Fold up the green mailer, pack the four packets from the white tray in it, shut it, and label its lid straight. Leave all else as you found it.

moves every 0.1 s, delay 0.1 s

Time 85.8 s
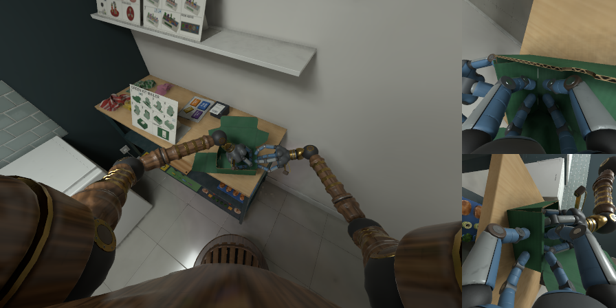C555 R542697379407535506480434572056t500460678i537500678m496536678r457498679e622655272 L526709380559581497439541432027t500524678i523500678m499477678r476500679e398637326 E505555

Lm501496502
Rr506505498 Lt500502501i504499502
Rm501501500r506505498 L502501498
R496499499500499502500r507505498 L505502498i505499502
R496500499 L508502498t500503502m502496502
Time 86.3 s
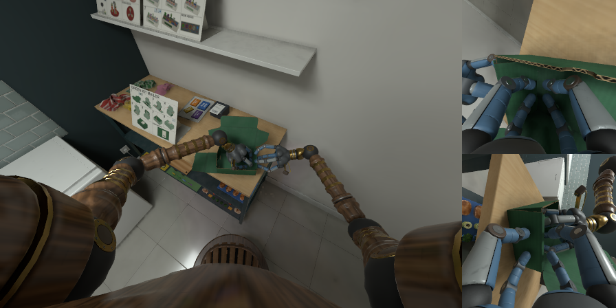C555 R542697379407535506480434572059t500460678i539500679m500539679r459499679e622655272 L527709380558581497439541432027t500523678i523500678m500476678r476500679e399637326 E505555

R495500498501499502500 L510502497m502495502
R494500498501499502500 L510501497i506499502
R493500498t500500501 L509501497t500505503i507498503m503493503
R491500498500499502500 L509500497
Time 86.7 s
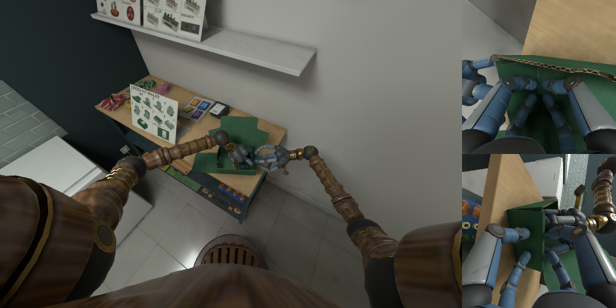C555 R542697379406534506481434572060t500461678i539500679m500540679r461500678e621656272 L529709380558581497439541432024t500523678i521502677m498479677r476500679e400637327 E505555

R490500498t500499501 L510500497i509496504m505491503
R489500498501499502500r505504500 L510500497t500506502i511494504m506489504
R488500498r504504500 L510500497i512493505m507487505
R487500498501499503500 L510500496t500506502i514492506m508486506
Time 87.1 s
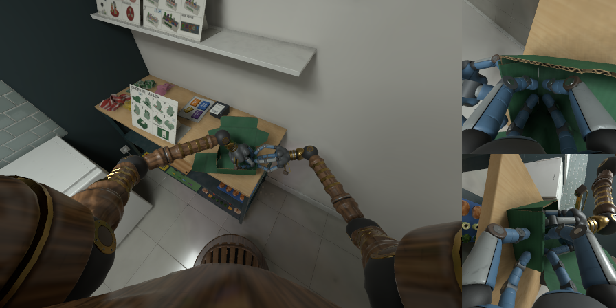C555 R542697379406533506481434572059t500461678i539500679m500540679r461500678e621656272 L530709380558582497439540432023t500523679i520505676m496481676r476500679e401637327 E505555

L510500496i515491506m509484506
R487501498r504504500 Li516490506m510483506
R488504498 L509500496i517490507m511482507
R490507497t500498502 L508501496t500506503i518489507m512481507
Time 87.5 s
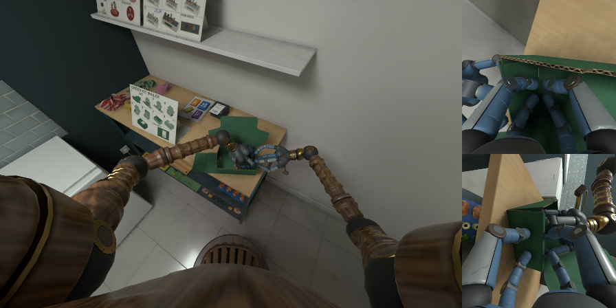C555 R542698379406533506481434572059t500461678i539500679m500540679r461501678e621656272 L530709380558581497439541432023t500524678i520505677m496481676r476500679e402637327 E505555

R491508497r502503501e495502505 L507501496i519488507m513480507
R492509497t500496502r500501502 L507502496i520487507m513479507
R493511497r497499503 L506502496t500507503i521486507m514479507
R493513497r495498503 L505503497t500508503i521486507m514478507
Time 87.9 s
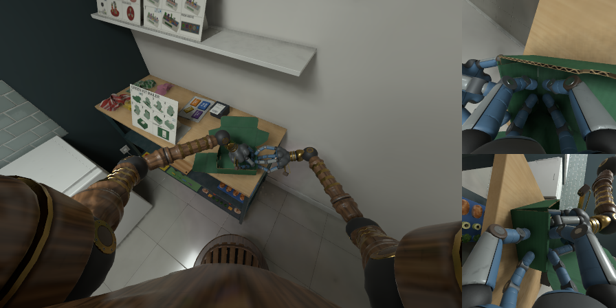C555 R543700379406532507482433572059t500462679i540501679m501540679r467505677e621656273 L530709380558581497439541432024t500523678i521503677m497479677r476500679e402637327 E505555

R494514497t500496501i498497500m497498500r492497504 L505503497i521487507
R494514497t500497501i496495499m495495499r490496504 L505503497t500510504m513479507
R494513498t500499500i493494499m494493499r490496504 L504503497i521488507r498501501
R494512498t500502499m493490498r491496502 L502503498t500512505i521489506m513480506
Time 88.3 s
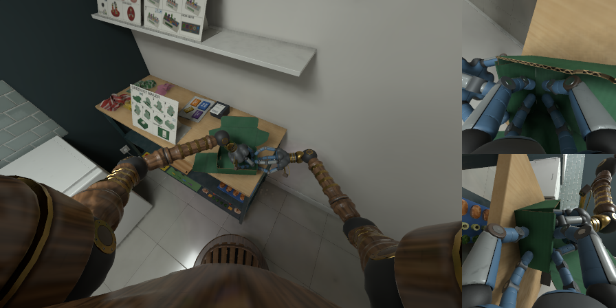C555 R543702380405529507484432571070t500458680i546508680m507547680r464503678e619657274 L530710380558581497439541432026t500522677i523500678m500476678r477499678e402638327 E505555

Ri489491498m492488498r493496502 L500503498
R494511498t500502499i487489498m491486498 L499503498t500513506m510482505r496502501e500499501
Ri486487497m490484497r501500499 L500503498t500514506i517493505
Ri484486497m489482497r504501499 L500503498t500515506i515495504m507486504r496503502
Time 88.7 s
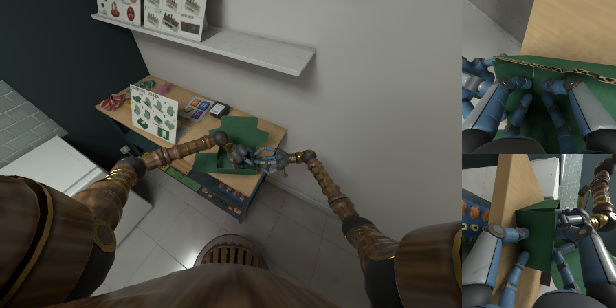C555 R543703380404528506485432571069t500460679i547510680m508548680r456498681e618657275 L528710381558581497439541432031t500521677i529495680m504470681r477499678e400638327 E505555

Ri483485496m487480496r504502498 L500504498t500516506i513495503m506488503r496503502
Ri482484496m486479495 L500504498t500516507i511496503m505490503r495503502
Ri481483495m485478494 Lt500517506i509497502m504492502r495503502
Ri480482495m485477494 Lt500518507i507498502m503494502
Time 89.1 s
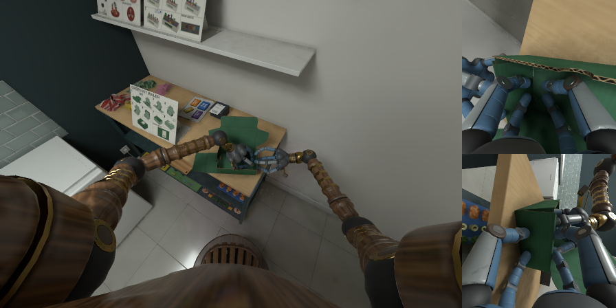C555 R543703380404527507485432571067t500460679i546508680m507547680r460500679e618657275 L527710381559581497439541432034t500522677i532494681m506468681r476499678e399637327 E505555

Ri479481494m484476493 Li505499502m502495502
Ri478481493m483476492 Lt500518507i503500501m501497501r495503502
R495509497i477480492m482475491 Li502501501m501498501r494503503
R496502497499499494500i476479492m482474491 Lt500519507i501501501m500499501
R496497498i477479491m481474490 Li500502501m499499501
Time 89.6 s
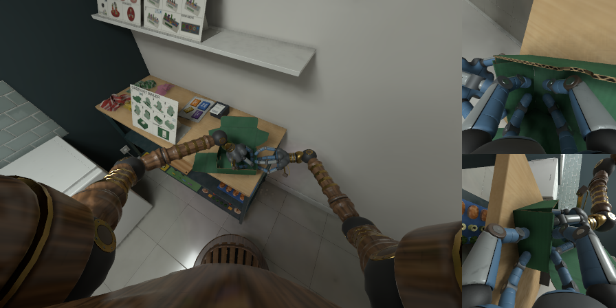C555 R543701380404528506485432571065t500460679i543505680m503544680r460500679e618657275 L527709381559581497439542432034t500523678i531496681m505470681r476501679e399637327 E505555

R496495498499500495500t500501500i479479491m483476490e508495500 L500503497i499503500m498500500
R497494497i482482491r502502500 L500501497i498503499m497500499r494501502
R497494497499499497500t500504500m489483492 L500499497i498502499m497500499
R497495498i490487494m490487493r503502500 L496498497t500515505i498502499m497500499
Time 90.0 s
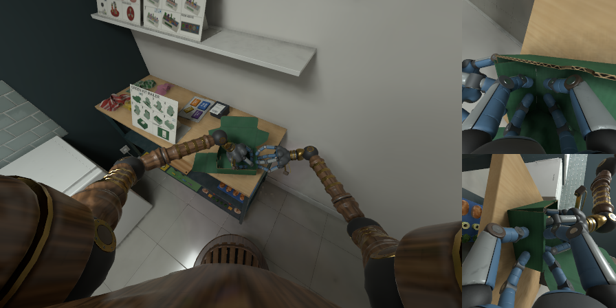C555 R542698379406533506481433572055t500458679i532493677m493532677r458499679e622656273 L527709380559581497439542432034t500526679i529499681m503472680r474502679e399637326 E505555

Rt500505499i492492495m491490494 L489499498t500512504i498501499m498500500r498499501
Ri494494496m493493495r505505499 L487500499i498500499m499501500r503498499
Rt500506498i496496497m494495496r506506499 L491501499t500507503r504498499
Rt500506498i497497497m495496496 L496502499t500504502m500501500r504499498
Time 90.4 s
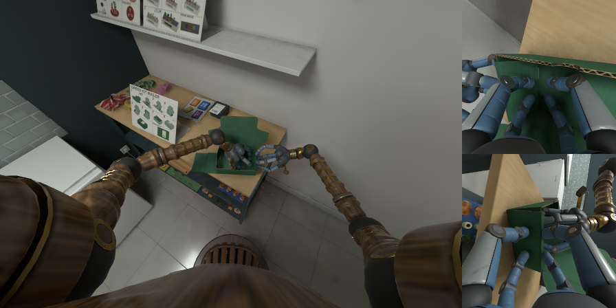C555 R542697379407535505479434572053t500458680i531491676m491530676r457497680e623655273 L524707380559581497439541432039t500532681i526501679m499474679r472501680e396637325 E505555

Ri499498498m497498497r507506498 Lt500502502
R500500499i501499499m498499498r507506499 Lt500501501m500501500
Ri502500500m499500499r507506498 Lt500500501
Rt500499500i503501500m500501499r506506498 L500502500t500499500
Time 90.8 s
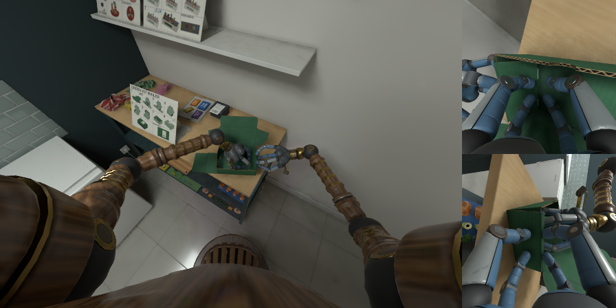C555 R542697379406535505480434572049t500463678i532491676m491532676r460500679e623655273 L523707380558581496439541432036t500531682i525501679m499475679r475500679e396637325 E505555

R497500500501500501500t500497501i505506503m502502501 L505503500t500498499i499499500m501500500
R496500501i506508503m503503501r502502499 L511504500t500498498
R495500501500500501500i505507502m507505502r501501500 L515504500t500499499
R494500501500500502500m507505503r500500501 L515504500m501499501e514500508
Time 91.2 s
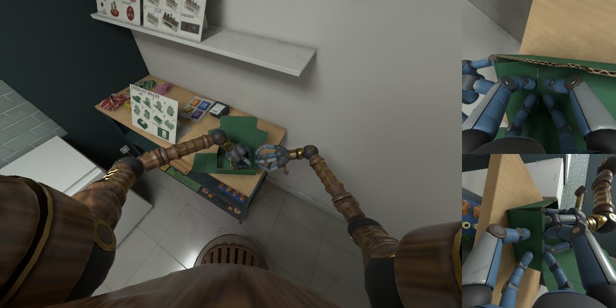C555 R542697379406534506480434572054t500461679i538498678m494535676r464503677e622655273 L526709380558581496439541432029t500525679i524501678m499477678r475500679e398637326 E505555

R493500500t500499500m505504502r499500501 L512503499t500501501i502498501m502497502e510499507
R492501500r498499501 L509502499m503495503
R491501500 L509502498i505494502m504493504
R490501499501499502500t500499501r496499502 L509501498i506493503m505491504
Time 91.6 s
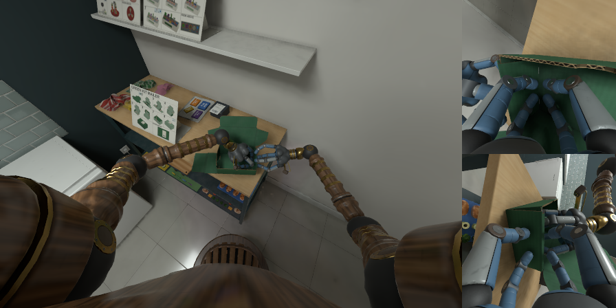C555 R542697380406533506481434572059t500460678i540500678m500539679r465502677e622655274 L529709381558581496439541432024t500525679i520505677m497482676r475500679e401636328 E505555

R489501499 L510501498i507493504m507489505
R487501499500500503500t500501500i498500499m500497499r499498501 L511501498i509492505m508487506
Rt500504499i493500498m500493498r504498500 L510501497i510491505m509485506
Rt500506498i491500497m500491497r506498499 Li512490506m509483507
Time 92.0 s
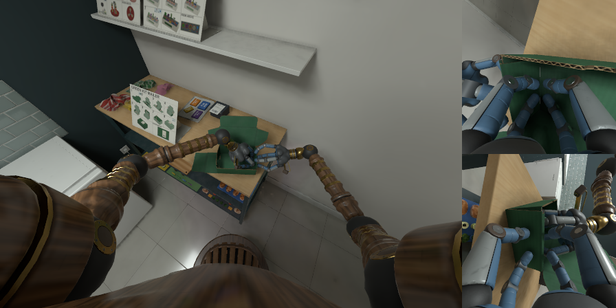C555 R542697380406533506481433572058t500460678i539500678m500538678r464502677e621655274 L530708381558581497439541432022t500525679i519507676m495483675r475500679e402636328 E505555

R487501498i491500497m500492497r507498498 Li513489506m510481507
Ri496500499r506498499 Li515489507m511479508
Rt500504499i499500500m500499500r504498500 Li516488507m512478508
Rt500503500i502500501m500502501r502498501 Lt500501500i517487507m513477508
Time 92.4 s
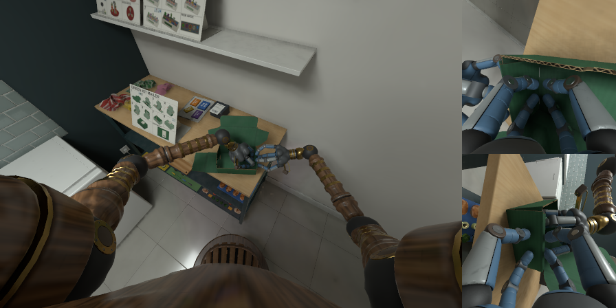C555 R542697380406533506481433572048t500462677i530500675m500529675r467502676e621655274 L530708381558581497439541432023t500525679i519506676m496482676r475500679e402636328 E505555

Rt500502500i503500501m500504501r500498501 Lt500501500i518486507m514476508
R486501497t500501500i504500501m500504501 Li519485507m515476508
R486502497i503500501m500504501r499498501 Li519484507m515475508
R486504497m500501501 Li520484507m515475508
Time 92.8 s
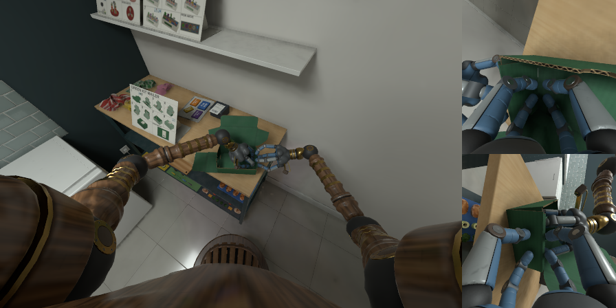C555 R542697380406533506481433572051t500462677i533500676m500533676r466502675e621655274 L530709381558581497439541432025t500524678i520503677m497479677r475500679e402637328 E505555

R486505497t500503500i497500499m500497499r503498501 Li520484507m516475508
R486505497t500504500i494500498m500494498r505497500 Li521484507m516475508
R486505497i495500498m500495498 Li522484506m516474507
R485505497t500500501i499500500m500499500r500496502 L511499496i522484506m516474507
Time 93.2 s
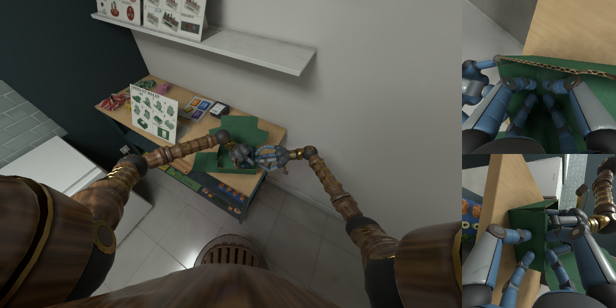C555 R542698380406533506482433572048t500465676i533500676m501533676r469503674e621656274 L530709381558582497439541432026t500523678i522501678m498478678r475500678e402636328 E505555

R485506498 Lt500503501i522484506m516474507
Rt500497502i501499501m499500501r497497503 Lt500504502i523484507m517473508
R485505497i502499501m499501501r495497504 L512499497r500501501
Rt500496503i502499501m498502501r494497504 Li524483507
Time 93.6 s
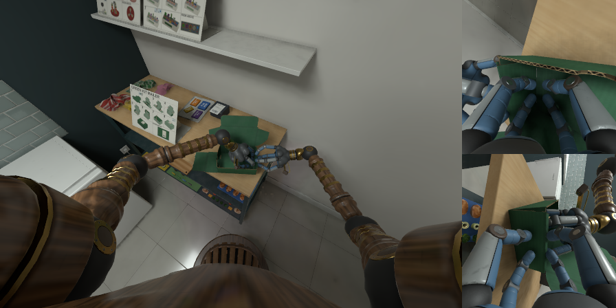C555 R542699381405532506482433572048t500466676i535501677m502534677r471503674e620656275 L530709381557582497439540432026t500523678i522501678m499477678r475500678e402636328 E505555

Rt500495503i503499501m498502501r493497504 Lt500505503m517472508
Rm498503501r492497504 L512499496i525483507
R485504497t500494503 Li525483506
R485502497i502499501 Lt500506503m517472507
R485501497m498502501 Li526483506m517472507r498501501
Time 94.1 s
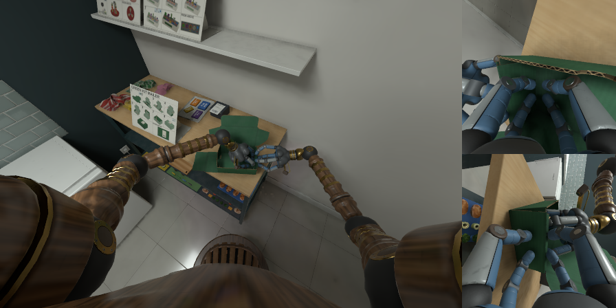C555 R542699381405532506482433572050t500466676i537501678m502536677r470502674e620656274 L530709381557582497439540432026t500522678i523500678m500476679r476500679e402636329 E505555

R484500497 Lt500507503m517472507
R484499496 L512498496
R484498496i500499499m499500500 Lt500508503
Rt500497502i499499499 L512498496i525484506r497501501
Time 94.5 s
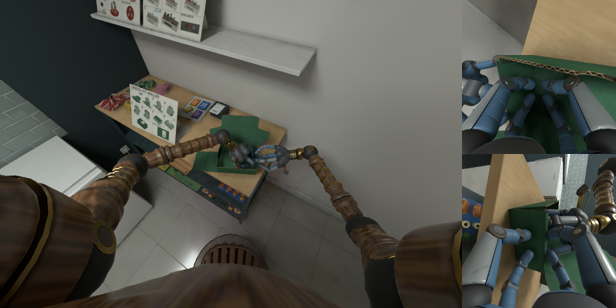C555 R542698380406533506481433572053t500464676i538501679m500537678r470499674e621656274 L530709381557582497438540432027t500522678i524500678m501476679r476500679e402636328 E505555

Rr494501504 Lt500509503i525484506m515472506
Rt500499501i497500499m500498499r495501503 Lt500509504
Rm500497499r496501503 Lr496501501
Rt500500501i497500499m500497499 Lt500509504i525484506
R483502496i497500499m500496499r498501503 Lm514472506
R483504496500499502500i497500499r499501503
